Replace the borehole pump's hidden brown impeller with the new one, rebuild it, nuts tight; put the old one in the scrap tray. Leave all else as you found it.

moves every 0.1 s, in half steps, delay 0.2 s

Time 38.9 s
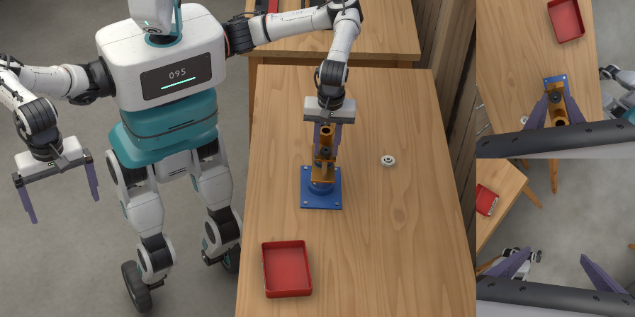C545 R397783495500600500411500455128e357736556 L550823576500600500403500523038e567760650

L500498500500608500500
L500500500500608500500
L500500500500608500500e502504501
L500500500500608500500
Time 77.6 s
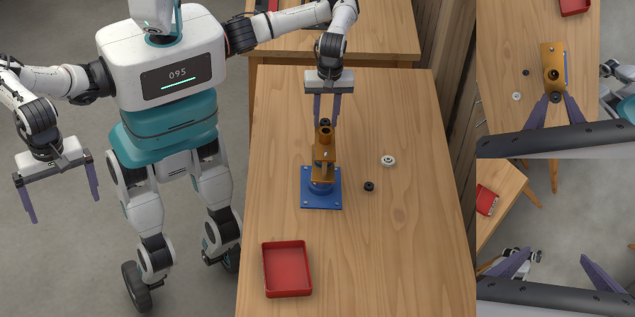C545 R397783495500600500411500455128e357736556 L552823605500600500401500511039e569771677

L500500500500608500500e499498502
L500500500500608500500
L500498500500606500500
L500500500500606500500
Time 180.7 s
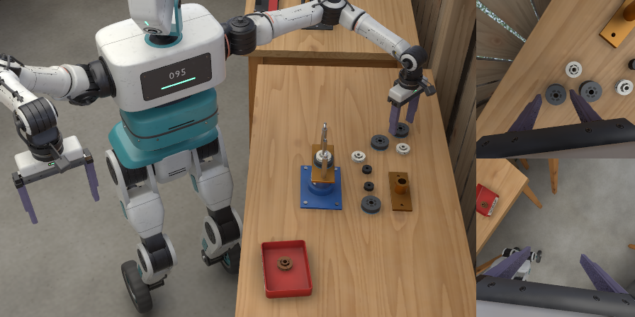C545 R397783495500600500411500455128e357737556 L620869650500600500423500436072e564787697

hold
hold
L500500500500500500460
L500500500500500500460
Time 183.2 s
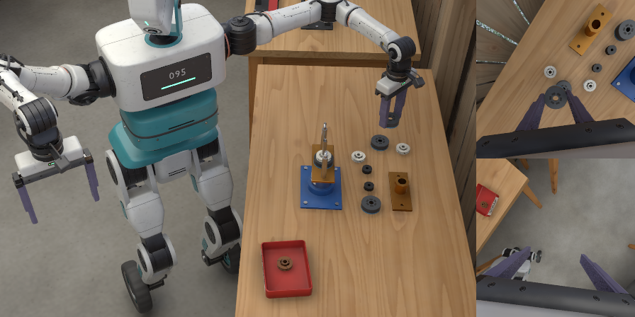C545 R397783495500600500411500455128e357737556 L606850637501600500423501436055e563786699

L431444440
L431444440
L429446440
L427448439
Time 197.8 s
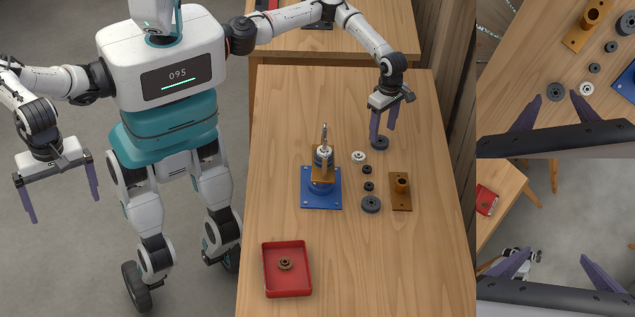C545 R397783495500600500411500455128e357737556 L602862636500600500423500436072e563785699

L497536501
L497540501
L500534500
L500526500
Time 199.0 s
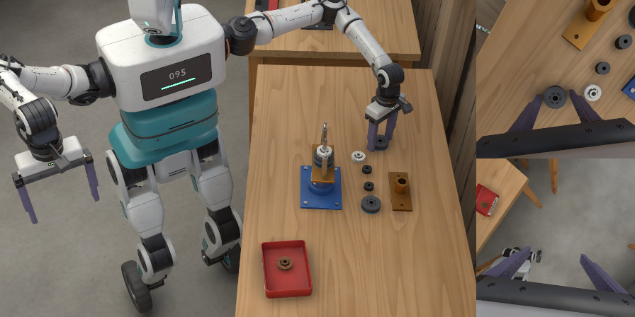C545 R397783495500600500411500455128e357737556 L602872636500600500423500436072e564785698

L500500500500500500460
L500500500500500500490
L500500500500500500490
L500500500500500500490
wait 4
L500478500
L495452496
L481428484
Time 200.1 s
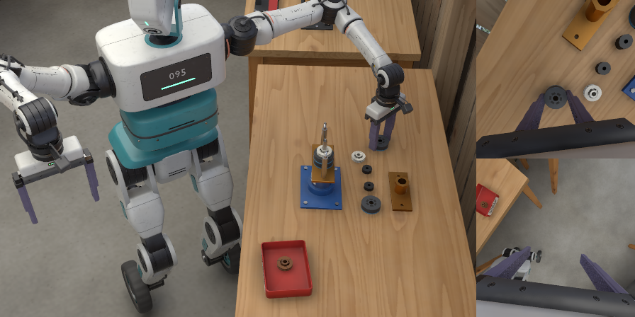C545 R397783495500600500411500455128e357737556 L602872636500600500423500436055e564785698

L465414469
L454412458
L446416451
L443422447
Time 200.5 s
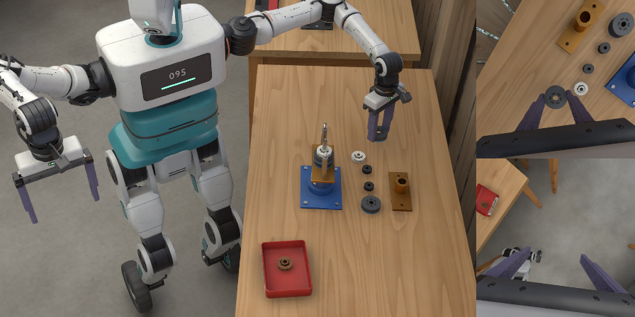C545 R397783495500600500411500455128e357737556 L598858632501600500423501436055e563784699

L440426446
L438428445
L435432442499500502500
L433436441
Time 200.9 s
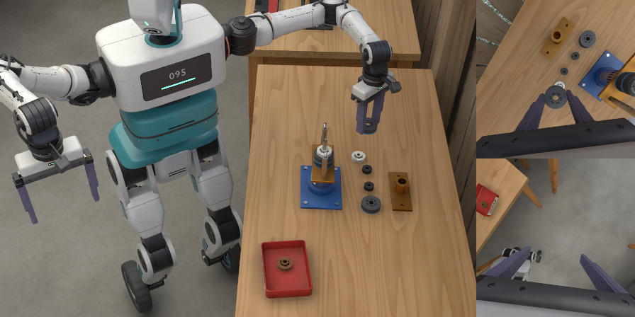C545 R397783495500600500411500455128e357737556 L585840621501600500423501436055e566785692

L432438439e518490428
L430442438e515486420
L428448437e511482414
L429458435e505470422
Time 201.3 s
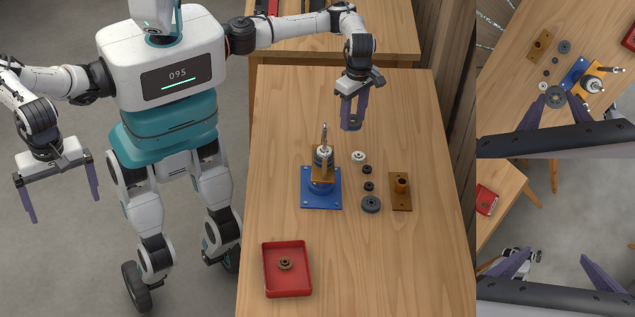C545 R397783495500600500411500455128e357736556 L571825608501600500423500436055e570784678

L432472439e499462431
L451504457e497476458
L473532476e500500485
L489542489
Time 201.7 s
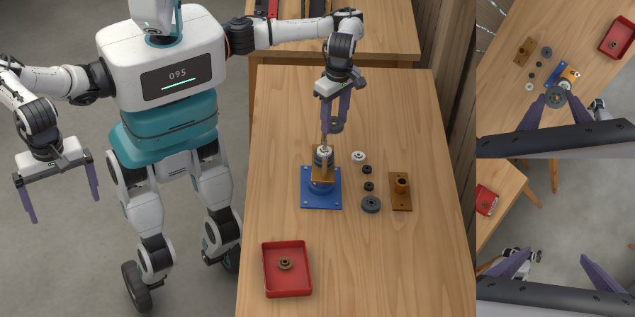C545 R397783495500600500411500455128e357736556 L555816594501600500423501436055e572778661

L497542497
L500540500
L502534501
L500520500
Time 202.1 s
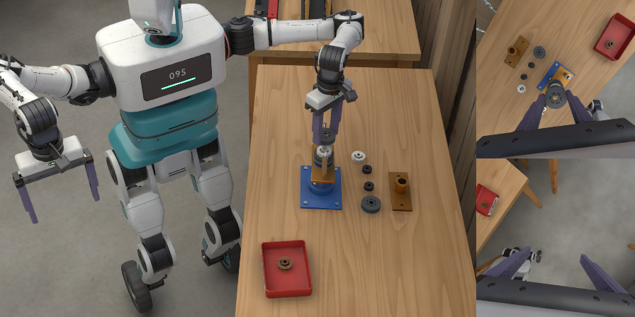C545 R397783495500600500411500455128e357737556 L551824591500600500423500436055e572779659

L500506500
hold
hold
L500512500
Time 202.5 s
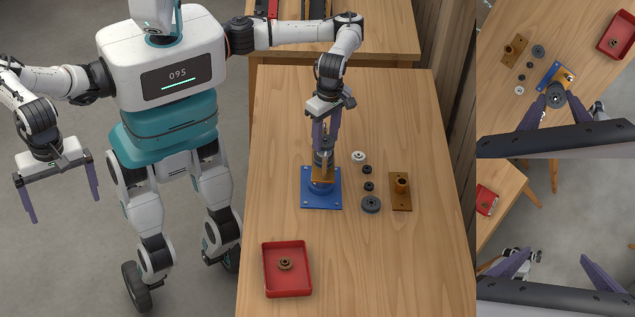C545 R397783495500600500411500455128e357737556 L551828591500600500423500436055e572781660

L500522500
L500526500
L500524500
L500522500
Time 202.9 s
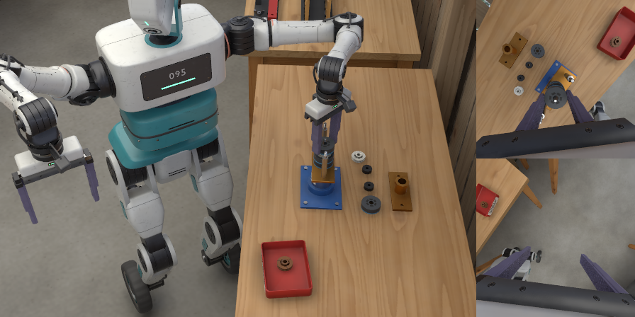C545 R397783495500600500411500455128e357737556 L551831591500600500423500436055e572782661

L500516500500500500517
L500508500
hold
hold
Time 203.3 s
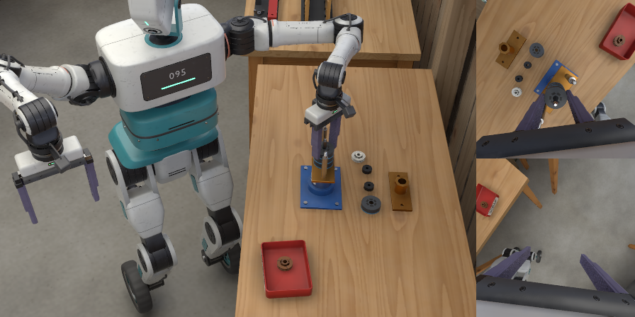C545 R397783495500600500411500455128e357737556 L551835591500600500423500436055e572783661

hold
hold
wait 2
L500480500
L500456500500500500486
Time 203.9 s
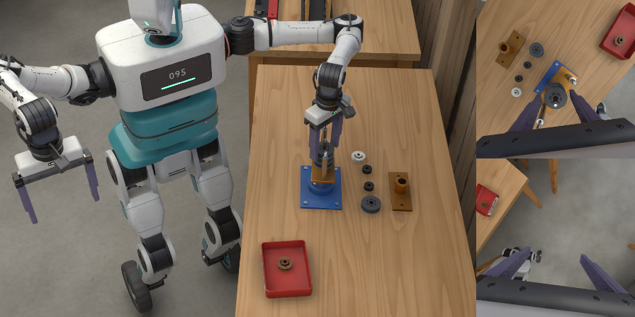C545 R397783495500600500411500455128e357737556 L551836591500600500423500436072e572783661

L500432500
L503420503
L517438516
L533468530
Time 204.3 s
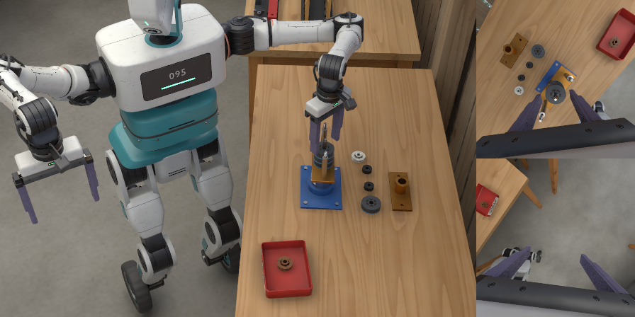C545 R397783495500600500411500455128e357737556 L551827591500600500423500436072e572781660

L550502548
L561530559
L564550562
L561560559
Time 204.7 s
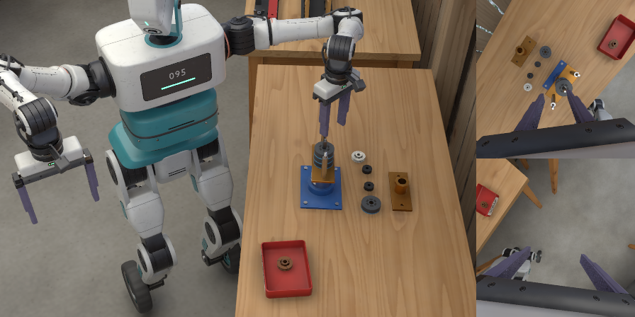C545 R397783495500600500411500455128e357737556 L558819597500600500423500436058e572780666

L556568554
L553572551
L548578547
L544582541
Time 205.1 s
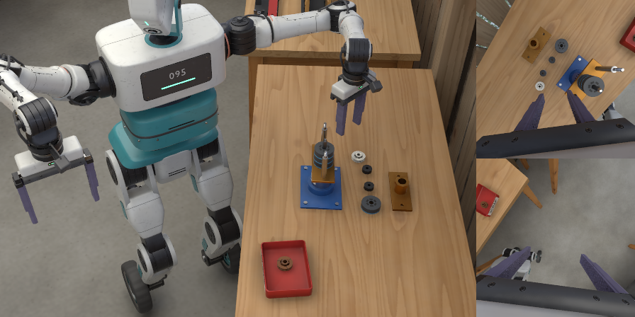C545 R397783495500600500411500455128e357737556 L571832610500600500423500436058e569784683

L536588534
L526588526
L515572517
L508550507
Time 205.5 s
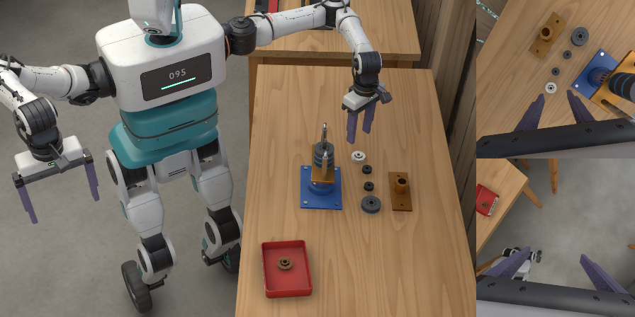C545 R397783495500600500411500455128e357737556 L581850619500600500423500436058e566786693

L503526503
L500508500
hold
hold
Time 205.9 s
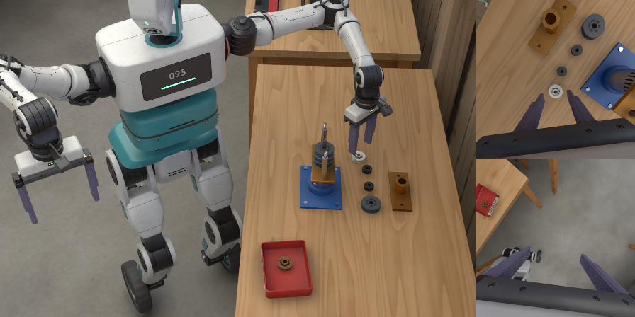C545 R397783495500600500411500455128e357737556 L583862622500600500423500436058e565786694

L500510500
L500524500
L500536500
L500540500
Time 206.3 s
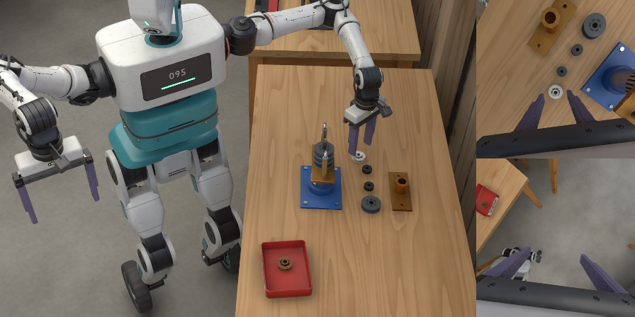C545 R397783495500600500411500455128e357737556 L583864622500600500423500436058e565786694

L500534500
L498524499
L498514499
hold
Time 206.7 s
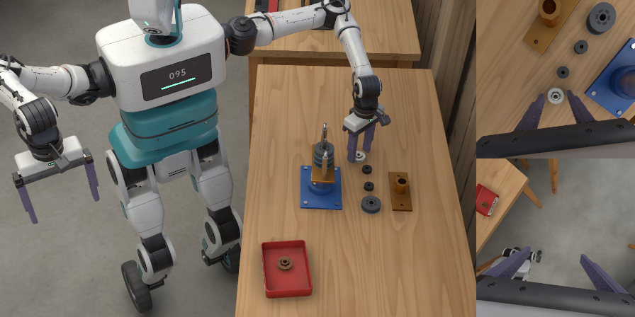C545 R397783495500600500411500455128e357737556 L583871622500600500423500436058e566787693

hold
L500498500500500500478
hold
hold
hold
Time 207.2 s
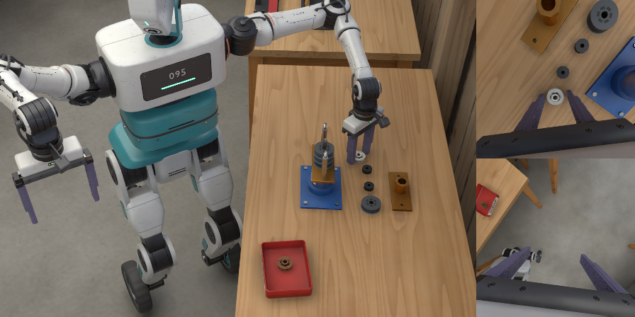C545 R397783495500600500411500455128e357737556 L583872622500600500423500436058e566787693

hold
hold
L500482500
L501458498
L494434493
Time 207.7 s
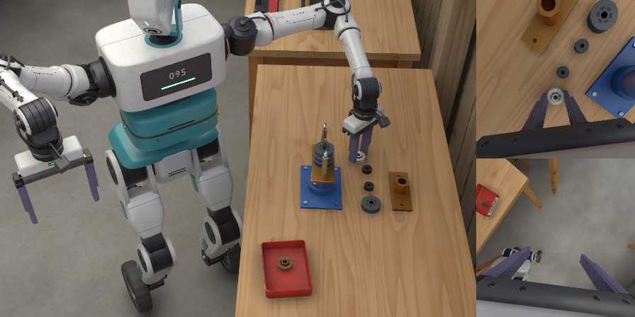C545 R397783495500600500411500455128e357737556 L583872622500600500423500436040e566787693

L484416485
L477410478500502500500
L467412470
L463416464502502501500
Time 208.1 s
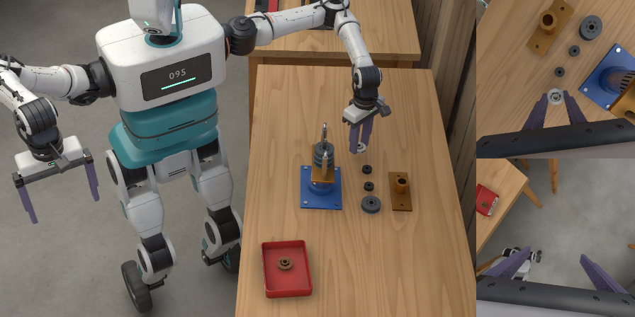C545 R397783495500600500411500455128e357737556 L582859620500600500424500436040e566786693

Re499500502 L458420460502502501500e517492453
L455424456
L452426453500502500500
L449432450
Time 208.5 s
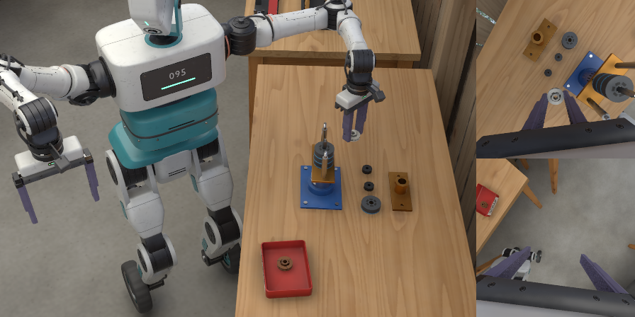C545 R397783495500600500411500455128e357737556 L573840612500600500422500437040e568785686

L446436446499502502500
L442442445
L444452446500502500500
L454474454e499478442
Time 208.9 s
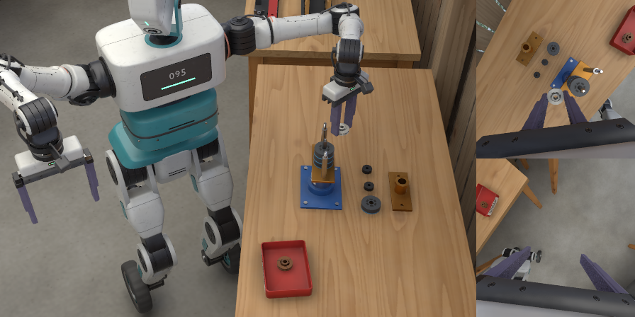C545 R397783495500600500411500455128e357737556 L562824601500600500422500438040e571782672

L466500467
L483522484
L496534494499502502500
L500534500
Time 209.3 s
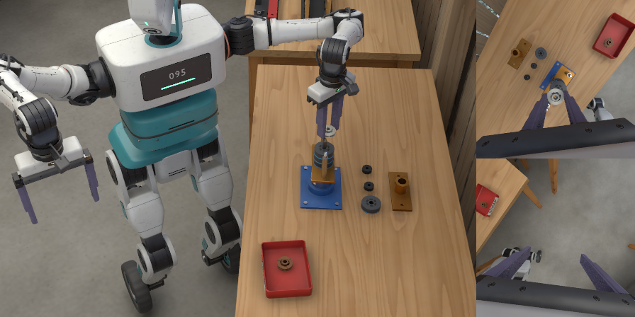C545 R396783495500600500411500455128e357736556 L552818592501600500421501439040e572778659

L500526500
L500514500
hold
hold
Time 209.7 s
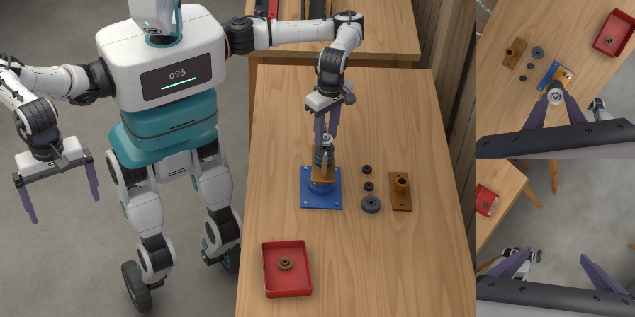C545 R397783495500600500411500455128e357736556 L551825591500600500421500439040e572780660

hold
L501514498
L500528500
L500528500
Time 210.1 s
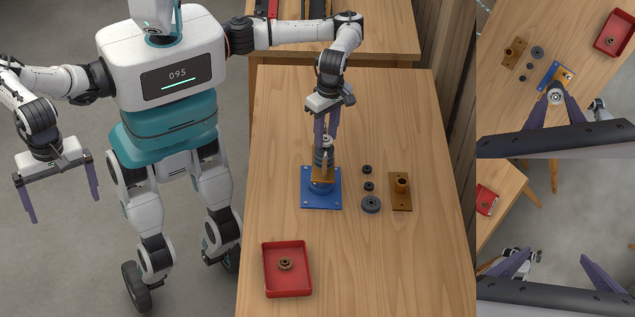C545 R396783495500600500411500455128e357737556 L551826591500600500421500439040e572780660

L500520500500500500518
L500510500
hold
hold
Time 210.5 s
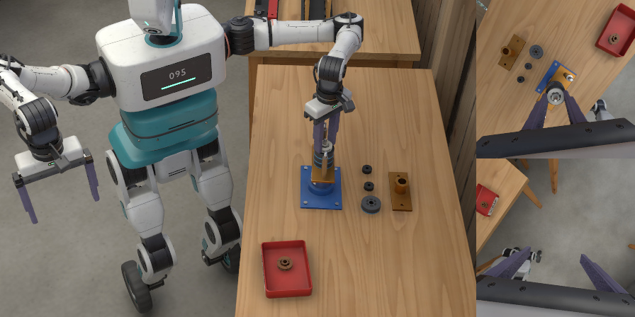C545 R397783495500600500411500455128e357737556 L551831591500600500421500439040e572782661

L500500500
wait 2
L500478500
L501454498500500500514
L509436495
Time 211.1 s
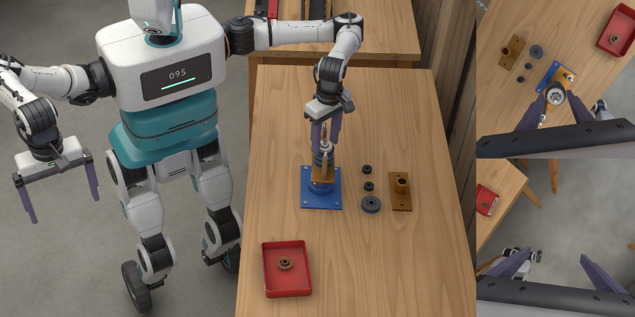C545 R397783495500600500411500455128e357736556 L551831591500600500421500439058e572782661

L520436488500498500500e495468479
L545460475e495472479
L567494462e496484477
L578530456500498500500
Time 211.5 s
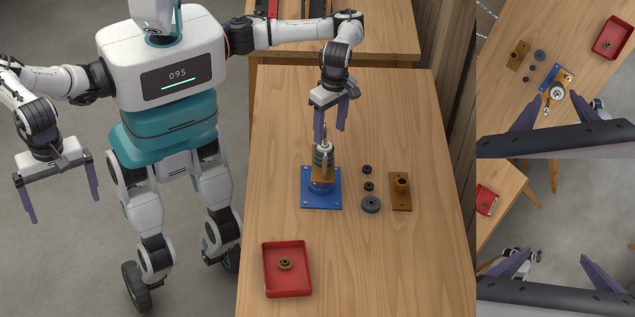C545 R396783495500600500411500455128e357737556 L555818589500600499421500439072e571777658

L580554455
L575572459501498498500
L567582462
L556592466499498497500
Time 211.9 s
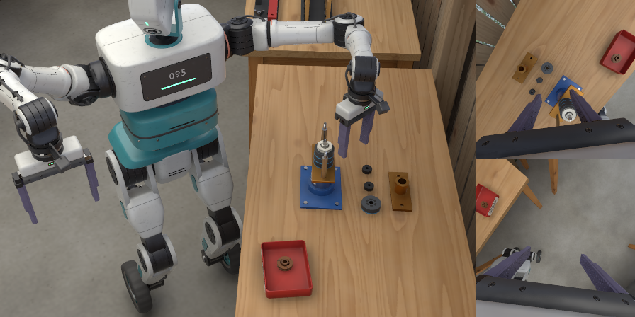C545 R397783495500600500411500455128e357737556 L571825579499600500422499438072e571777653

L547598474
L536602480499498497500
L526602484
L514586491498498499500
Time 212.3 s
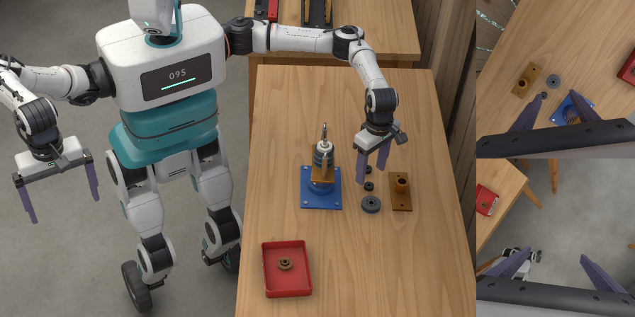C545 R397783495500600500411500455128e357737556 L583845573499600501423500437072e570783647

L506560496
L503532499
hold
hold
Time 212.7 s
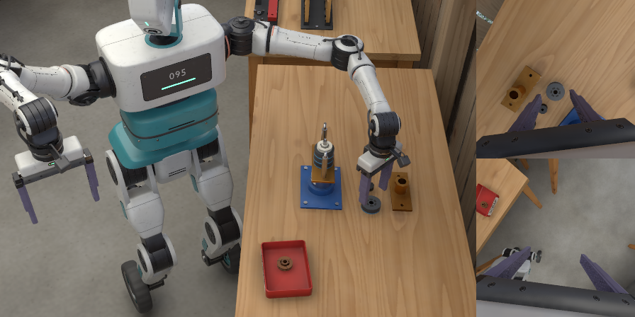C545 R397783495500600500411500455128e357737556 L586861571500600500423500436072e570790644

hold
L500510500
L500524500
L499536502
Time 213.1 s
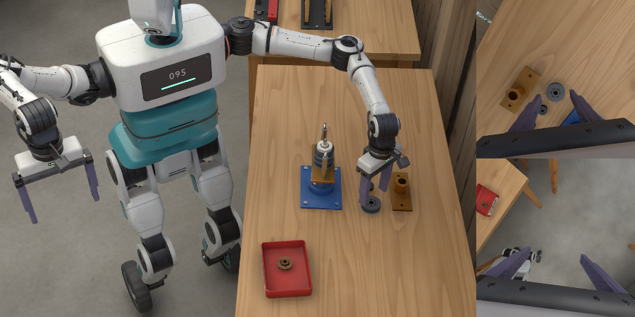C545 R397783495500600500411500455128e357737556 L586862571500600500423500436072e570790644

L499540502
L499536502
L500524500
L500512500
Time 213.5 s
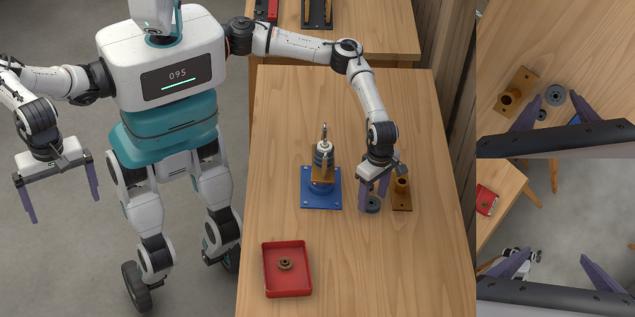C545 R397783495500600500411500455128e357737556 L586870571500600500423500436072e570793644

L498504499
hold
L500500500500500500460
L500500500500500500460
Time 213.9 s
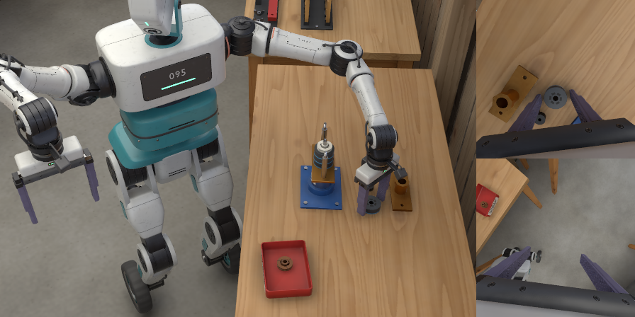C545 R397783495500600500411500455128e357737556 L585872571500600500423500436072e569794644

L500500500500500500460
L500500500500500500460
L500500500500500500490
L500500500500500500490
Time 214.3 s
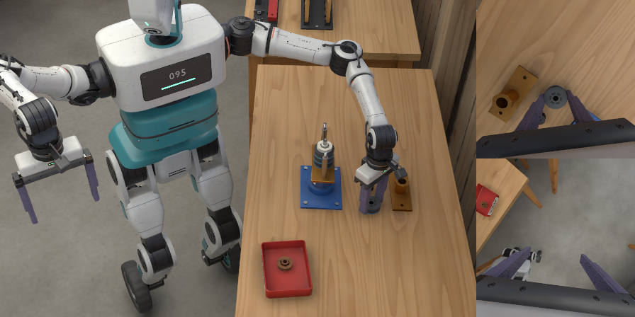C545 R397783495500600500411500455128e357737556 L585872571500600500423500436055e569794644

L500500500500500500490
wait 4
L500478500
L499454502
L494428504
L486410507
L478402511
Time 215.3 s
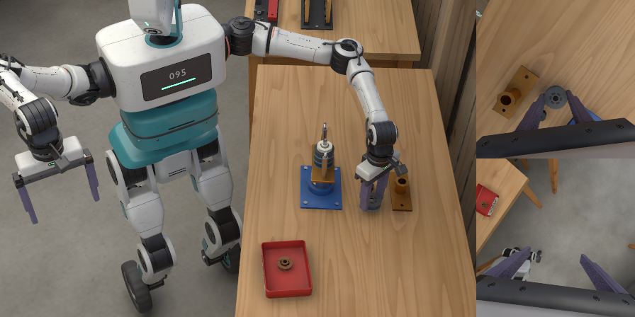C545 R397783495500600500411500455128e357737556 L585867571500600500423500436055e570793645

L472404517
L461406521
L453410526
L447416531
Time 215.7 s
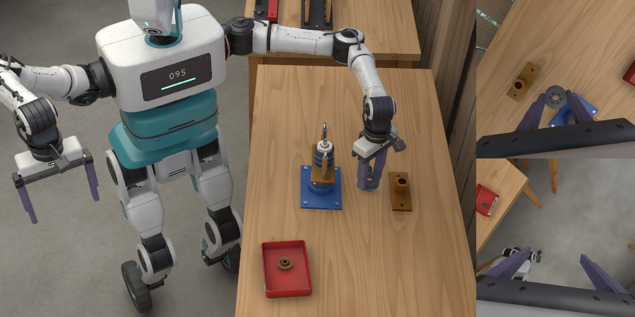C545 R397783495500600500411500455128e357737556 L581847574500600500423500436055e571786648

L441422535
L436428537
L431436539
L430452541
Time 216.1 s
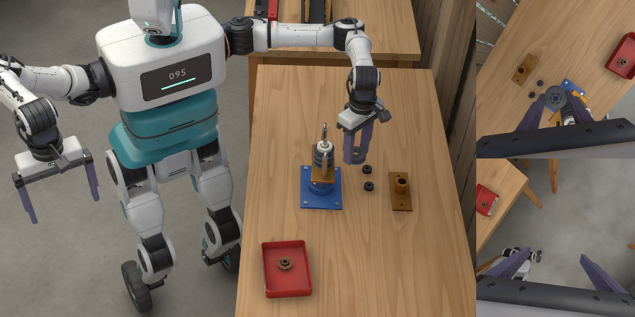C545 R397783495500600500411500455128e357737556 L570828580501600499423500436055e571780653

L433472538e500484517
L453502526
L473528513
L490540504
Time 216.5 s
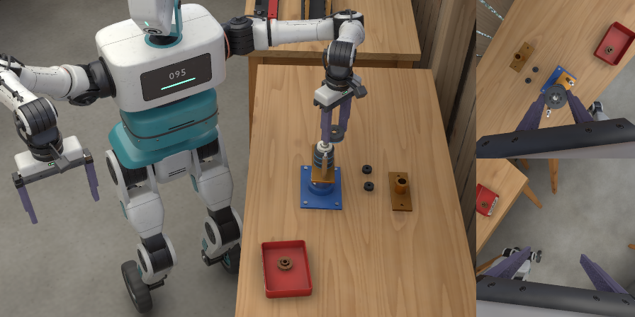C545 R397783495500600500411500455128e357736556 L555817589501600500423501436055e571777657

L498540499
L500536500
L500532500
L500518500
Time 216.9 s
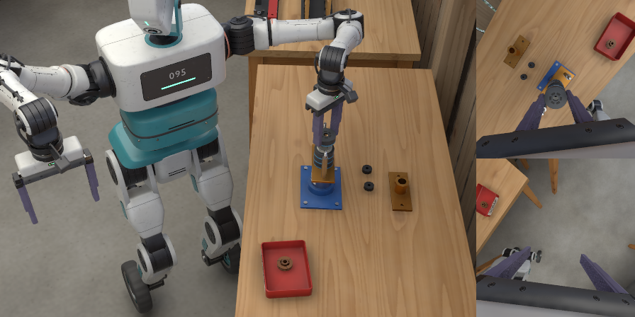C545 R397783495500600500411500455128e357736556 L552824591500600500423500436055e572779660

hold
L500500500
hold
hold
L500504500
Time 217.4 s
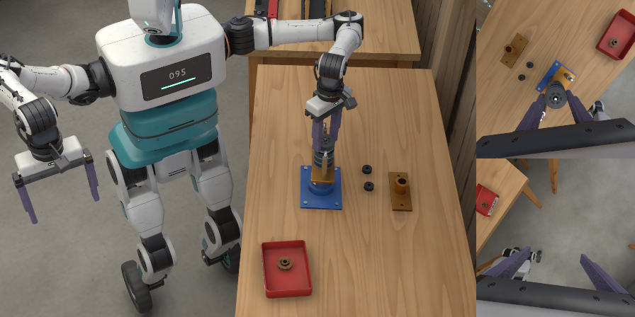C545 R397783495500600500411500455128e357736556 L551828591500600500423500436055e572780661

L500510500
L500512500
L501512498500500500517
hold
L500502500
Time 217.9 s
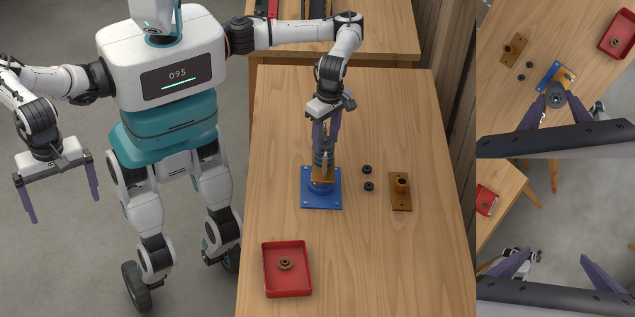C545 R397783495500600500411500455128e357736556 L551830591500600500423500436055e572781661

hold
hold
hold
hold
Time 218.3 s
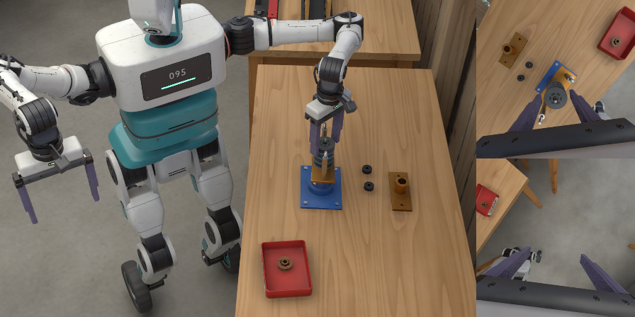C545 R397783495500600500411500455128e357736556 L551831591500600500423500436072e572781661

hold
L500480500
L500462500500500500486
L504452500500498500500
L513454499500496500500
L538476496500492500500
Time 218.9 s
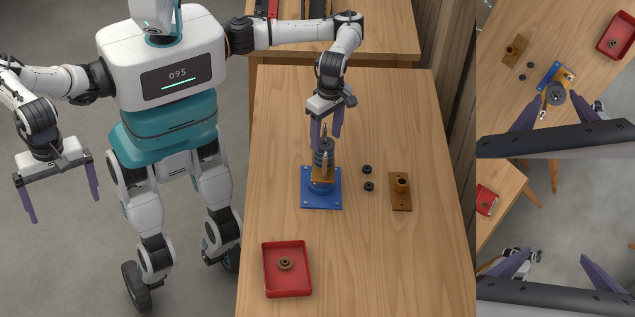C545 R397783495500600500411500455128e357736556 L552826591500600500424500436072e572780660

L563500493500490500500
L583522492500486500500
L590536491501484498500
L592544491501484498500
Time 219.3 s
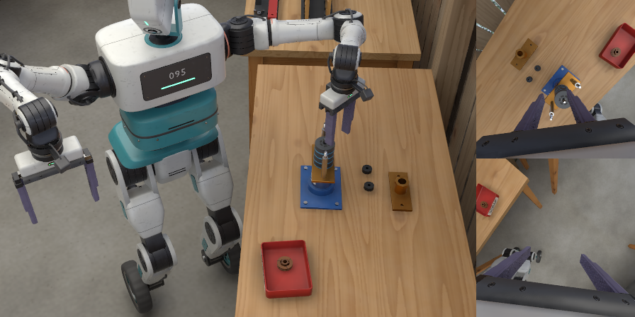C545 R397783495500600500411500455128e357736556 L562822590499600500428500431058e572779660

L590548491499486497500
L587552492499484497500
L587554492499484497500
L586558489499484497500e498508482
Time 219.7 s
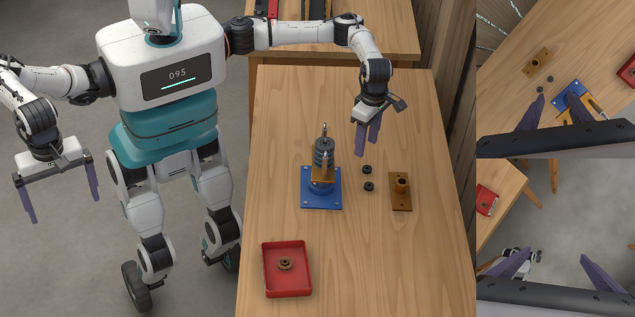C545 R397783495500600500411500455128e357736556 L582832588500600500437500423058e572782660

L582560489499484497500
L577564490499484497500
L568566492498486499500
L548558493498488499500
